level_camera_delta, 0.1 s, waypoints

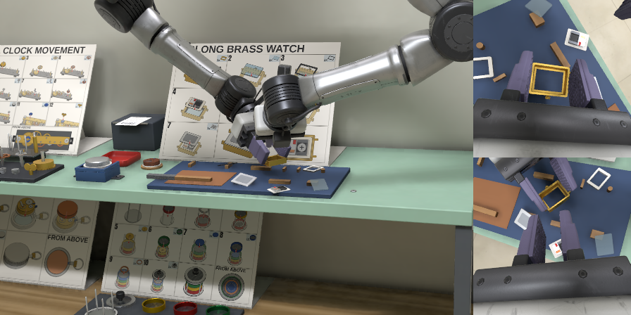R 62 362 1543, -7 57 82, 100 0 8, 21. L 58 414 1618, 44 59 -68, -84 0 -54, 45. Base. Camera 1331, -1 25 97, 100 5 0

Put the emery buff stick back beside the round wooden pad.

R500500500 L510508499501509500490 B500500500
